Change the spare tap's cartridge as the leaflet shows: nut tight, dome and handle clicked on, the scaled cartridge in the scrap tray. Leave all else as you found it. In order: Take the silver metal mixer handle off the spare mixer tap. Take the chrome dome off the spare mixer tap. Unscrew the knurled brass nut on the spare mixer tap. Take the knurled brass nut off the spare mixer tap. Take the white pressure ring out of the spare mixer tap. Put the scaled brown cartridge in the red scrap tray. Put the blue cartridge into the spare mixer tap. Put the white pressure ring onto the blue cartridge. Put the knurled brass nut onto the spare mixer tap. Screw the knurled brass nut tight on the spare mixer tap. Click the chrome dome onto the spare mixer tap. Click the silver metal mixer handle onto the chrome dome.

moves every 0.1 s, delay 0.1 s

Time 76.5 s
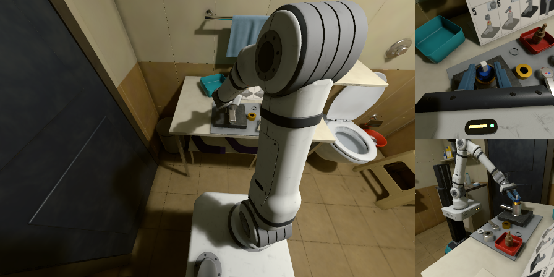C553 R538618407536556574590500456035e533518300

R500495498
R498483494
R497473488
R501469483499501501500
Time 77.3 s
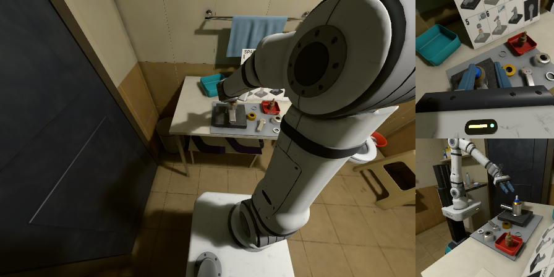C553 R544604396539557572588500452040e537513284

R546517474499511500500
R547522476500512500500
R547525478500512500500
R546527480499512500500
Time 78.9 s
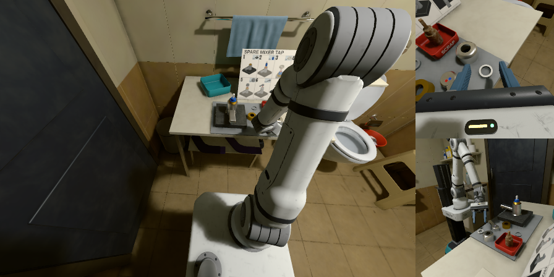C553 R597638373566558547557500418054e551520304

R508516506
R509521507
R508519505
R505516503
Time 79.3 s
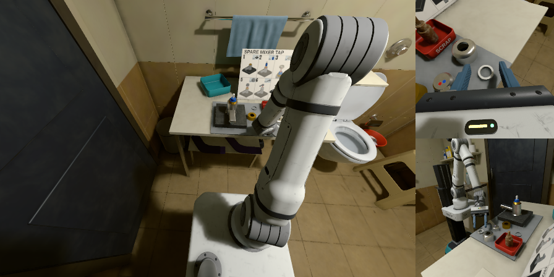C553 R600644375566558546557500418054e553524311

R502512502
R500506501
hold
hold
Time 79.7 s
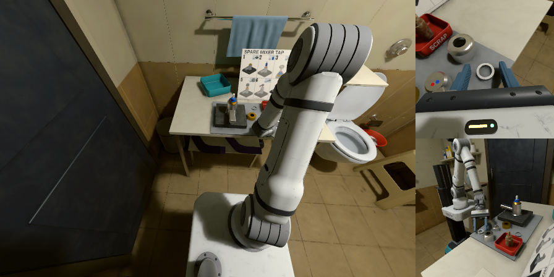C553 R601649376567558547557500418054e555527316

R500500500500500500460
R500500500500500500460
R500500500500500500460
R500500499500500500460
R500500499500500500461
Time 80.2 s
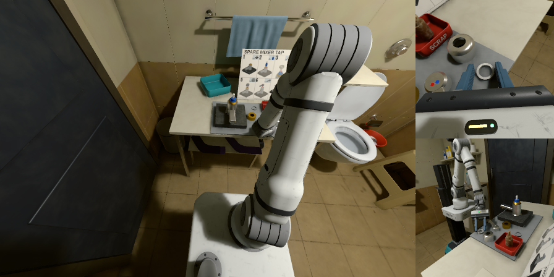C553 R601649376567558547557500418035e555527316

hold
R500500500
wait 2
R499489500
R497476502500499500500
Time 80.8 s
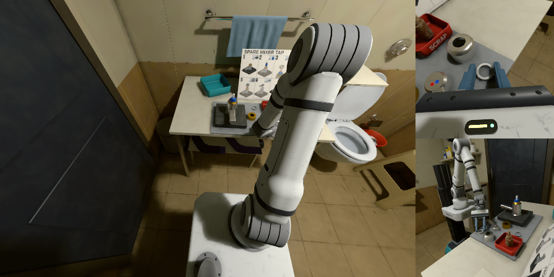C553 R601648376567558546557500418033e555527316

R488464506500495500500
R478459511500492500500
R468459516500490500500
R462462519500488500500
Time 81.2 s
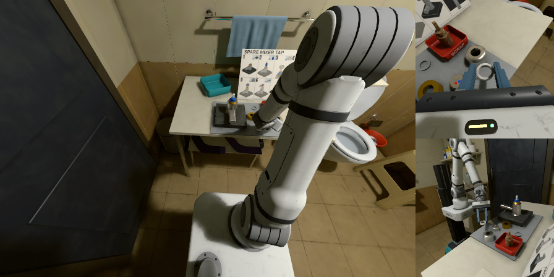C553 R595633380563558552564500423033e550520304

R458466522500486500500
R456468522500486500500
R454470523500486500500
R452472523500486501500
